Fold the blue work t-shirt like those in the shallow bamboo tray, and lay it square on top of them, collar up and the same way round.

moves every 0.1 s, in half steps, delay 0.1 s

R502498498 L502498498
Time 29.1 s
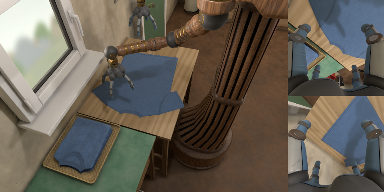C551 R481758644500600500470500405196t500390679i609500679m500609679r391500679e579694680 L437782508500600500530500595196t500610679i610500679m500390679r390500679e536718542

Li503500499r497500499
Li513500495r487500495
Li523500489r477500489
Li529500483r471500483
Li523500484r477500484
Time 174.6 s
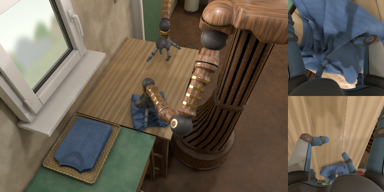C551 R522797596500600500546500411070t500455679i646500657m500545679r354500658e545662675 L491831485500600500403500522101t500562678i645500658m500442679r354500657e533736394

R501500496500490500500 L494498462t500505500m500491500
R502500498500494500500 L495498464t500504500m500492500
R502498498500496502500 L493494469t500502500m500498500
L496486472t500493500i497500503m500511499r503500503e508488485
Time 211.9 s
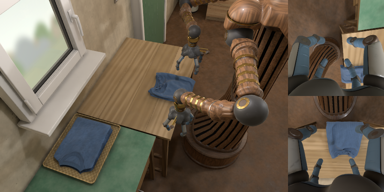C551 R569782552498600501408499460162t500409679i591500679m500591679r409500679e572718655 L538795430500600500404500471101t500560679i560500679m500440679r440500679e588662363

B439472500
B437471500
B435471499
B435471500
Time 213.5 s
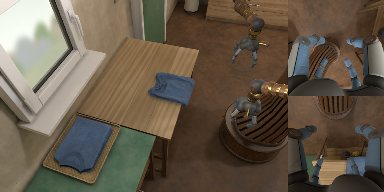C551 R668782563498600501408498460162t500409679i591500679m500591679r409500679e671718667 L637795442500600500404500471101t500560679i560500679m500440679r440500679e686663374

hold
hold
hold
hold
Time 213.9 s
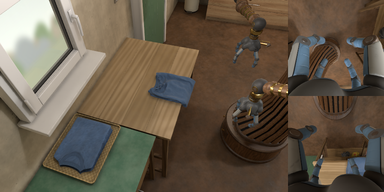C551 R669782564498600501408499460162t500409679i591500679m500591679r409500679e672718667 L638795442500600500404500471101t500560679i560500679m500440679r440500679e687663375

hold
hold
hold
hold
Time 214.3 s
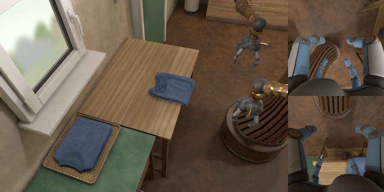C551 R670782564498600501408499460162t500409679i591500679m500591679r409500679e673718667 L639795442500600500404500471101t500560679i560500679m500440679r440500679e688662374

hold
R502502502 L502500502
R504508502e500508500 L504506502e498510500
R504516502e498518498 L504516500e498518500
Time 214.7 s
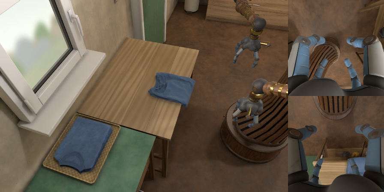C551 R669782564498600501408499460162t500409679i591500679m500591679r409500679e673718667 L638795442500600500404500471101t500560679i560500679m500440679r440500679e688663375

R502524500e498526498 L504524500e498526500
R502530500e498532498 L502530500e496532500
R502540502e500538500 L502538502e496540500
R502548502e502544500 L502546502e496548500
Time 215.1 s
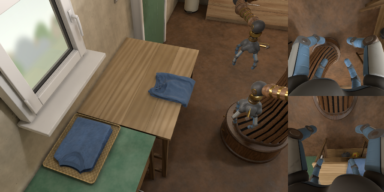C551 R670788564498600501408499460162t500409679i591500679m500591679r409500679e673724667 L639800442500600500404500471101t500560679i560500679m500440679r440500679e688668375

R502546502e502544500 L502546502e496548500
R504544500e500542500 L502544502e496546500
R504540500e500540498 L502540502e498542500
R502536502e498538500 L502534500e498538500
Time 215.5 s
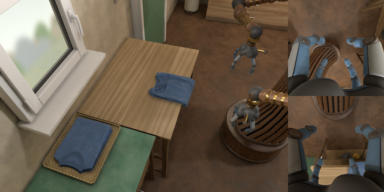C551 R670798564498600501408499460162t500409679i591500679m500591679r409500679e673733667 L639811442500600500404500471101t500560679i560500679m500440679r440500679e688678375

R502538502e500540500 L504538500e498540500
R502538502e500540500 L504538502e498540500
R502536502e498538498 L502536502e496538500
R504540500e498540498 L502538502e496540500
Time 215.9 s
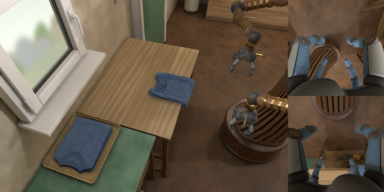C551 R669807564498600501408499460162t500409679i591500679m500591679r409500679e673742667 L639820442500600500404500471101t500560679i560500679m500440679r440500679e688687375

R504540500e498540498 L502538502e498542500
R502538502e498540500 L502536500e498540500
R502538502e498542500 L502538500e498542500
R502542500e500544498 L502542502e498544500
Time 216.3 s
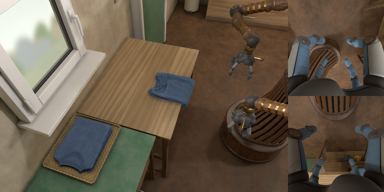C551 R670816564498600501408499460162t500409679i591500679m500591679r409500679e673751667 L639828442500600500404500471101t500560679i560500679m500440679r440500679e688696375

R502542500e500542498 L502540502e496542500
R502538502e498540500 L502536500e496538500
R502542502e500542500 L502542500e498544500
R502542502e500542500 L502540502e498544500
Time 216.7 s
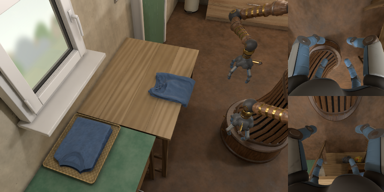C551 R670825564498600501408499460162t500409679i591500679m500591679r409500679e673760667 L639837442500600500404500471101t500560679i560500679m500440679r440500679e688705375

R502540500e498542498 L502540502e498542500
R502540500e498542498 L502538502e498542500
R502540500e498542500 L502538500e498542500
R502540502e500542500 L502540500e498542500
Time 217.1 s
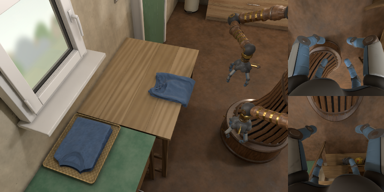C551 R670834564498600501408499460162t500409679i591500679m500591679r409500679e673769667 L639847442500600500404500471101t500560679i560500679m500440679r440500679e688714375

R502540502e500542500 L502542502e496542500
R502542500e500542500 L502542502e496544500
R502540500e498540498 L502538500e498540500
R504540502e498540500 L502538500e498540500
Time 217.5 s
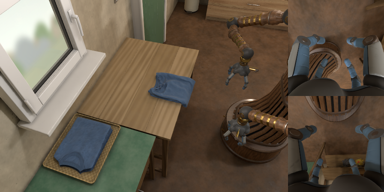C551 R670843564498600501408499460162t500409679i591500679m500591679r409500679e673778667 L639856442500600500404500471101t500560679i560500679m500440679r440500679e687724375

R504538502e498542500 L502538502e498542500
R502534500e496542498 L502532502e500538500
R500526500e496534498 L502524500e500528500
R502516502e498520500 L502516500
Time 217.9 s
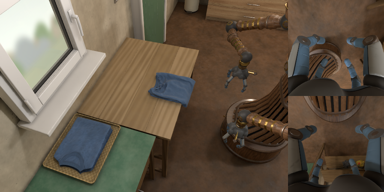C551 R670852564498600501408499460162t500409679i591500679m500591679r409500679e673788667 L639864442500600500404500471101t500560679i560500679m500440679r440500679e688732375

R502508502 L502508500
hold
hold
hold
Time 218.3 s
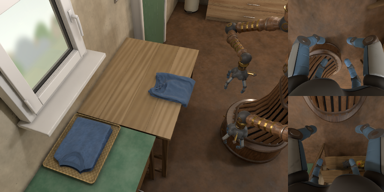C551 R670854564498600501408499460162t500409679i591500679m500591679r409500679e673790667 L639867442500600500404500471101t500560679i560500679m500440679r440500679e688734375

R492504498498498504500t500501500r501500500 L494500502498498502500
R482508496496496508500t500506501i493500501m500494501r507500501 L486502502496494506500
R476510494496494510500t500503500i498500500m500498500r503500500 L482504504496492508500
R476508494496494510500t500505501i493500501m500493501r507500501 L480504504496492508500
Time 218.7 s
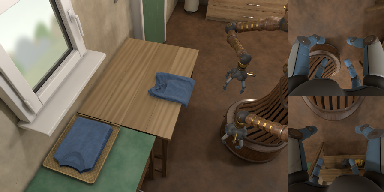C551 R667855563495600499409495459157t500412679i588500679m500589679r412500679e673790667 L636867442498600498405497468101t500560679i560500679m500440679r440500679e687736375

R474508494496494512500t500513500i480500500m500480500r520500500 L478504504496492508500
R472510496496494512500t500501500i497500500m500497500r502500500 L478506504494490510500
R470510493496492514500i500500499m500500499r500500499 L476506506494490510500
R468508493498492514500t500496499r493500499 L476506506496490512500
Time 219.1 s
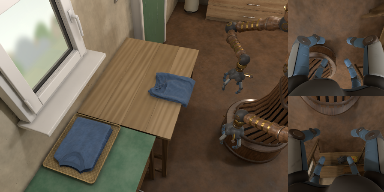C551 R660857561487599496412486454139t500419679i578500680m500578680r423500680e673789668 L631868443492599494408490462101t500560679i560500679m500440679r440500679e687741375

R468508493498492516500 L474506506496488512500
R468508495498492516500t500503500i499500500m500499500r501500500 L474506508496488512500
R466506495498490516500i499500500r501500500 L470504509496488514500
R464506497498490518500t500504500i497500500m500497500r503500500e494486506 L470504509496486516500
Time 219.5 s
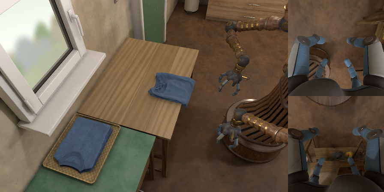C551 R652859560476597493417476449145t500418679i582500679m500582679r419500679e672788668 L624870444484598490413482454101t500560679i560500679m500440679r440500679e686748375

R464504497498490520500t500504500i496500500m500496500r504500500 L470504511498486516500e488532508
R464504497500488520500t500510500i488500500m500488500r512500500 L468504513498486518500e472518510
R462504499502488520500t500502500i498500500m500498500r502500500 L468502515498484518500e482528508
R462502501502488520500t500505500i489500500m500490500r511500500 L468502515500484518500e498546510
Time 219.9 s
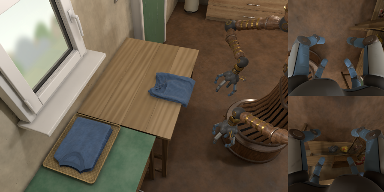C551 R643860559463592490426465442130t500425679i574500679m500575679r426500679e671785669 L617871446474595486421470446101t500560679i560500679m500440679r440500679e683755377

R462500501502488520500t500496500i502500500m500502500r497500500 L468500515500484520500
R462498501504488520500t500501500i501500500m500500499r499500500 L468500519502482520500
R464498501506486522500i503500500m500503500 L468500521504482522500e492542514
R464496503506486524500t500503500i499500500m500499500r501500500 L468498523504484522500e476528516
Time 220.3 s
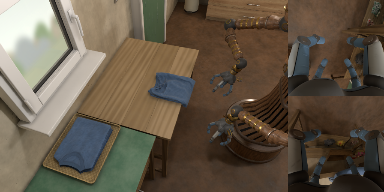C551 R634860559451586489438456435130t500424679i574500679m500574679r426500679e669782669 L609871450463591483434461435101t500560679i560500679m500440679r440500679e684765379

R464496503508486522500i495500500m500495500r505500500 L468496525504484522500e486538516
R466494503510486522500t500507499i488500499m500487499r513500499 L470496525506482524500e500552518
R468492503510486524500t500502500i498500500m500498500r502500500 L470494525508482524500e494544518
R468492507512486524500t500509499i490500499m500490499r510500499 L472492528508482524500e482534518
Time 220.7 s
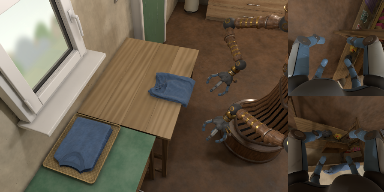C551 R625859559438578488454452426117t500430678i567500679m500567678r433500678e667779668 L601871455451585480451454426101t500560679i560500679m500440679r440500679e682774382

R468490507512486524500t500501500i503500500m500503500r497500500 L471492531510482524500e490544522
R470490505514484524500t500502500i501500500m500501500r499500500 L473492534510482526500e504556524
R474488506516484522500 L475490534512482526500e498548524
R474488506516486522500i499500500m500500501r500500501 L477488534514482526500e486536522
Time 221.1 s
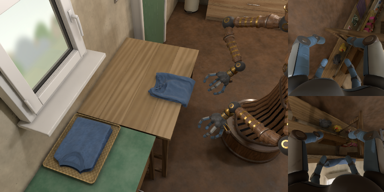C551 R617857560427567487472453416115t500433678i567500679m500567678r433500678e664775667 L594869462439576478471453417101t500560679i560500679m500440679r440500679e680783387

R476488506516486524500t500503500i494500500m500494500r506500500 L477486536516484526500e494542524
R476486508518486524500t500502500i498500500m500498500r502500500 L477486536516484526500e506552528
R480486508520486524500t500504500i494500500m500494500r506500500 L481484536516482526500e498544528
R482486504520486522500t500510499i486500498m500487498r513500498 L483484538518484526500e484534528
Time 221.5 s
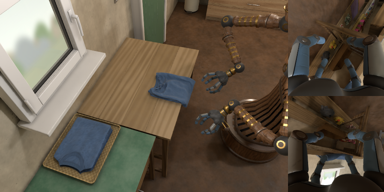C551 R611854562417555486489461409110t500435678i564500679m500564679r436500679e660771665 L588866469428566478491459409101t500560679i560500679m500440679r440500679e680793392

R482486506522486522500t500501500i499500500m500499500r501500500 L485484540520486526500e490536528
R484486504522486522500t500505500i493500499m500493499r507500499 L487482540520486526500e492536528
R486484504522488522500t500498501i505500501m500505501r495500501 L489480540520486526500e495540532
R488486504522488522500t500501501i502500501m500502501r498500501e494500490 L491480540522486526500e493536532
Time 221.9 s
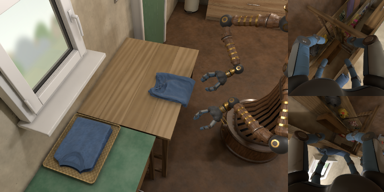C551 R607850562411542485505476403097t500440678i557500678m500557678r443500678e655766661 L584862477419554478509473404101t500560679i560500679m500440679r440500679e678800397

R490488502524488522500e508516504 L491482538522486526500e497538532
R492488504524488520500e514522510 L493480540522488524500e503542534
R492488502524488520500e516522512 L495480540522490524500e493534532
R492488502524488520500e516522510 L497480538524490524500e480522528
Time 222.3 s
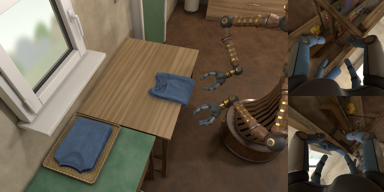C551 R604847563406531483517496402100t500440679i559500679m500560679r440500679e656768660 L582858486412542477522492403101t500560679i560500679m500440679r440500679e678809404

R492490500524488520500e516522510 L497480538524490524500e487524530
R492490500524490520500e516520512 L499480538524492524500
R494490500524490518500e516520510 L501482536524492522500
R496492500524490518500e518520512 L501482536524492522500
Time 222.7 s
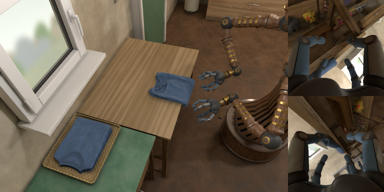C551 R602845562404520479524517404100t500440679i559500679m500560679r440500679e659772662 L581853494407530477528515405101t500560679i560500679m500440679r440500679e676815411

R496492500522490518500e520520512 L501480536522492522500
R496494500522492516500e520520512 L501482536522494520500
R496496498522492516500e520522512 L501484534522496520500
R494496498522492516500e520520512 L501484532522496520500
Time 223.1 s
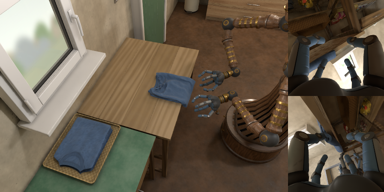C551 R600843562404512476527537411100t500440679i559500679m500560679r440500679e663777665 L581849502405520476529535411101t500560679i560500679m500440679r440500679e679823419

R494498500522492514500e522518514 L503484530522496518500
R494498500520492514500e520516512 L501484530522496518500
R494498500520492514500e510508506 L501486530520496518500
R492498500520494512500e508506506 L502488528518498516500
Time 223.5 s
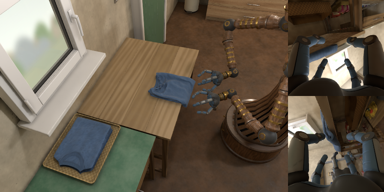C551 R599843561404506472527554420100t500440679i559500679m500560679r440500679e667781668 L580846508404510475526554420101t500560679i560500679m500440679r440500679e680828426

R492500498518494512500e514512508 L500490526518498514500
R492500500516494512500e510508506 L500490524518498514500
R492500500514494510500e504502504 L500490524516500514500
R492500502514496508500e502500502 L498492520514500512500
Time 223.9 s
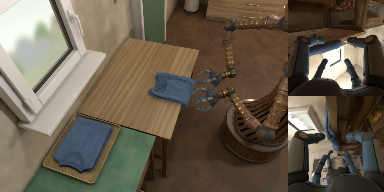C551 R596843561405501468525566430100t500440679i559500679m500560679r440500679e669783669 L580843514403503475521567428101t500560679i560500679m500440679r440500679e681833433

R494500502e502502500 L498494512
R498498500502498502500e502500502
hold
hold
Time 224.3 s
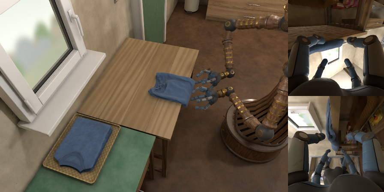C551 R595843561406500466524571433100t500440679i559500679m500560679r440500679e670783669 L580843516403500475518571432101t500560679i560500679m500440679r440500679e681834436

R494494494 L492500496
R486490490 L482498494
R482490488 L476498492
R482490490 L476498492
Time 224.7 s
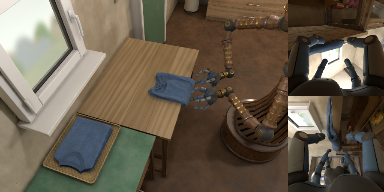C551 R593842560406500466524571433100t500440679i559500679m500560679r440500679e669782669 L577843515403500475518571431101t500560679i560500679m500440679r440500679e681834436

R478490490 L476498492
R474492488 L474498490
R472492488 L472498490
R474492488t500501500m500499500r501500500 L472498492
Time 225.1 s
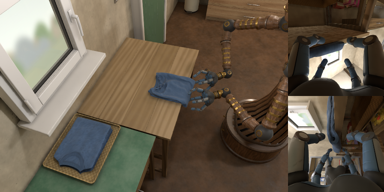C551 R587840557406500466524571433100t500440679i559500679m500560679r440500679e666782666 L571843513403500475518570431101t500560679i560500679m500440679r440500679e680834436

R476494490 L478498492
R482496492t500502500i498500500m500498500r502500500 L484498494t500497500i498500500m500502500r502500500
R490494496t500504499i494500499m500495499r505500499 L490498498t500496499i493500499m500507499r506500499
R496496498t500503500i498500500m500498500r503500500 L496496500t500498500i497500500m500503500r502500500
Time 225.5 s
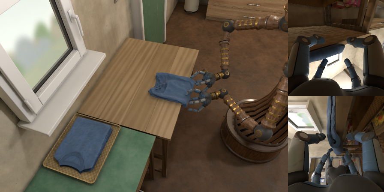C551 R582839555406500466524571433098t500442679i559500679m500559679r441500679e664781664 L566843511403500475518570431098t500559679i559500679m500441679r441500679e678833436

R498496500t500504499i495500499m500495499r505500499 L498496500t500496499i495500499m500505499r505500499
R498498500t500511498i486500497m500485497r515500497 L498496498t500488497i485500496m500515496r516500496
R498498500t500503500i496500500m500496500r503500500 L500496500t500496500i497500500m500503500r504500500
Rt500507499i490500498m500490498r510500498 L500494500t500496500i492500499m500508499r507500499
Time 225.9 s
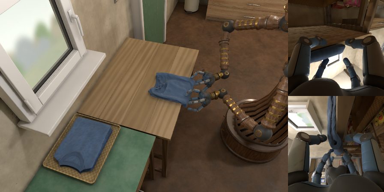C551 R581839555406500466524571433080t500450678i549500677m500549677r451500677e664781664 L565842511403500475518570431079t500550677i549500677m500452677r451500677e678833436

R500498500t500499501i502500502m500502502r498500502 Lt500488497i482500495m500518495r517500495
Rt500504499i494500499m500494499r506500499 L500496500t500498501i499500501m500501501r501500501
R498496502t500500501i501500502m500502502r499500502 L500496500t500500501i500500501m500500501r500500501
Rt500504499i495500499m500495499r505500499 L500494500t500497500i496500500m500504500r504500500
